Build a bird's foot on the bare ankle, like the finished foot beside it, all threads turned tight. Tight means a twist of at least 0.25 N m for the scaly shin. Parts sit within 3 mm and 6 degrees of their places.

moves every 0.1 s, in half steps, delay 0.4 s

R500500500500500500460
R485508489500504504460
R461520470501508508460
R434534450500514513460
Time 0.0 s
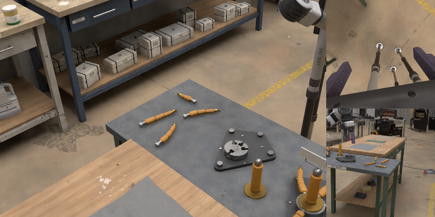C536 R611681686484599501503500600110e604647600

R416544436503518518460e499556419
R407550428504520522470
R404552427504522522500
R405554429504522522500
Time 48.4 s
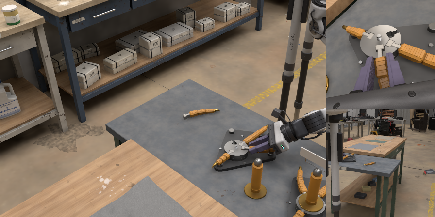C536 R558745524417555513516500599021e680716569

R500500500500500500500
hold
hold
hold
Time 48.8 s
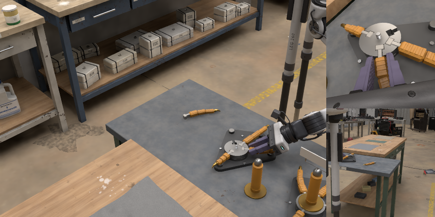C536 R558746524418555513516500599021e679716569

hold
R500502500500500500520
R500504500
R500506500501500502500
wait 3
R500498500
hold
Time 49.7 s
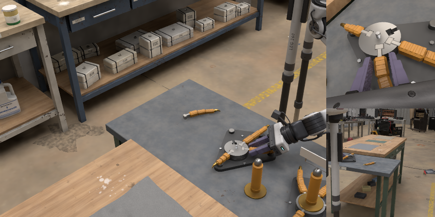C536 R558747524417555513516500599036e679717569

hold
R498468501
R495438508500496500500
R472432540499488498500
R452448576500480496500
R436466597501476497500
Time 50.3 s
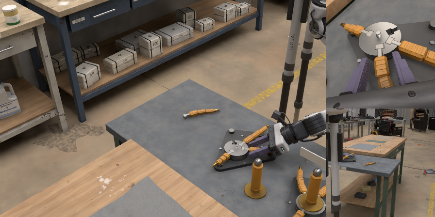C536 R558747523417554513516500599041e679717569

R434482602499476498500
R437492599499478498500e471404485
R441498593502480499500e456438487
R442504595502480499500e445498484
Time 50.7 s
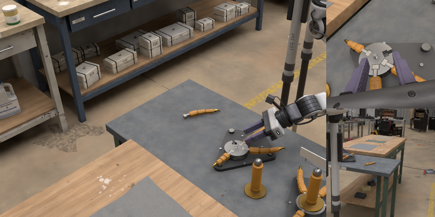C536 R553735532417556506507500600041e682707567

R437508599501478497500
R433516600501476497500
R433524600502476499500e399568493
R439532594500478500500e396558501
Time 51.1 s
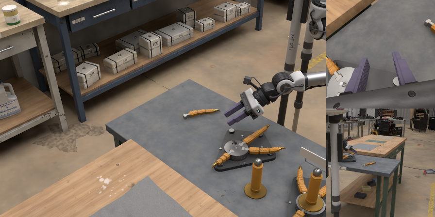C536 R539732553418557493491500600041e677689564

R448538584500480500500e400550508
R459540567500486500500
R468540551500490500500
R482528530
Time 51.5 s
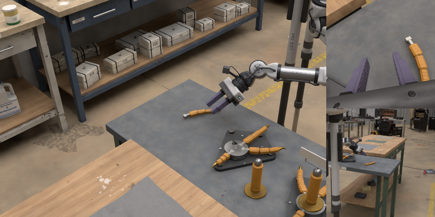C536 R526736575421559480475500597041e659700562

R492512514
hold
hold
R497502499
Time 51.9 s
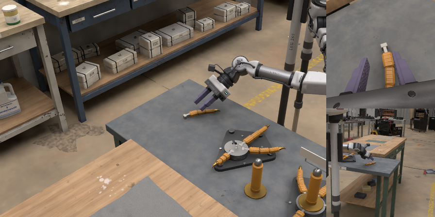C536 R516744590424559471465500594041e641710564

R486518490499498498500
R473534485
R472534487
R482524492
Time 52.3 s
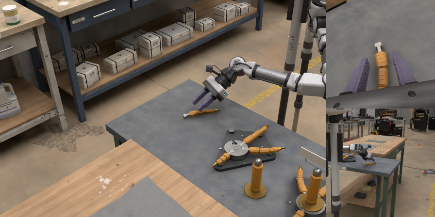C536 R515745591424559471464500593041e639711565

R492512497
R497504499
hold
R500500500500500500460
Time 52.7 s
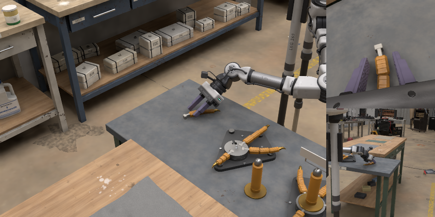C536 R510751589425559470463500593041e636714566

R500500500500500500460
R500500500500500500460
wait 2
R499500498500500500473
hold
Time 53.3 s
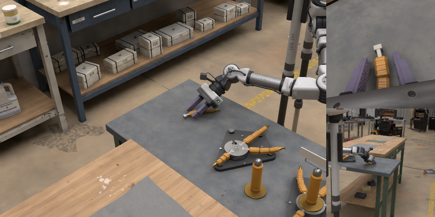C536 R510752589425559470463500593041e635715567

hold
hold
hold
R500472500e498476494
R503442497500496500500
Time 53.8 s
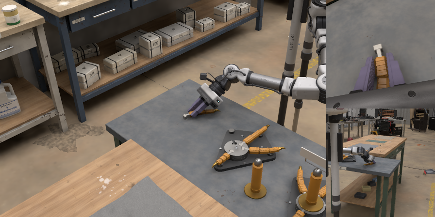C536 R510752589425559470463500593021e635715567

R517420477500480500500
R532418454501462502500
R542438435500450500500e494472496
R548462424500444500500e491480499
R552480418498442501500e490492502
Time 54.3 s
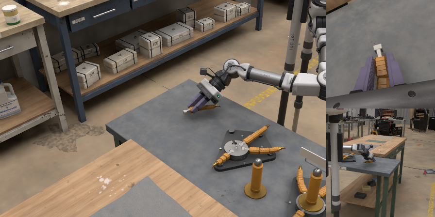C536 R510744588426559468461500592021e634711566

R557492419498442501500e490492502
R558500421499442498500e489464498
R560504420499442498500e488432496
R561510419497442499500e486418497
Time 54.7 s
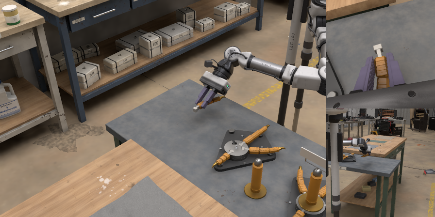C536 R519733573442559444430500572021e633705565

R560516422498444501500
R553520431500450500500
R545524444502460499500
R534522459500472500500
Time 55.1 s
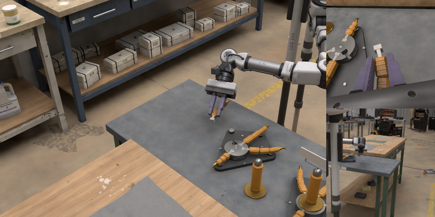C536 R532733556471558424407501537021e632698564

R524518472498482501500
R511510485499490498500
hold
R500500500500500500500
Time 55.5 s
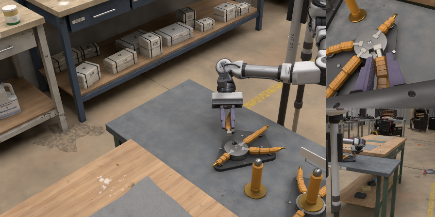C536 R543737542498558419400501503021e630694565

hold
hold
R500502500
R500506500
